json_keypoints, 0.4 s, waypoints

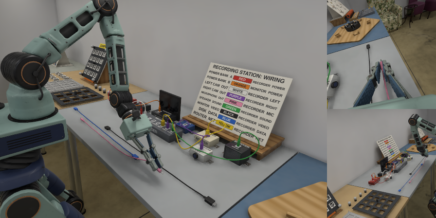R 315 -306 66, -1 -80 -60, -100 1 0, 9. Base. Camera -103 -822 533, 61 70 -37, 76 -64 3
{"arm": {"points": [315.9, -210.1, 138.5, 329.7, -306.0, 66.2, 300.2, -305.6, 66.0]}, "base": [0.0, 0.0, 0.000]}

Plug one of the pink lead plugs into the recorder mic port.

{"arm": {"points": [377.9, -160.0, 263.1, 380.3, -221.0, 159.3, 360.4, -218.6, 159.3]}}
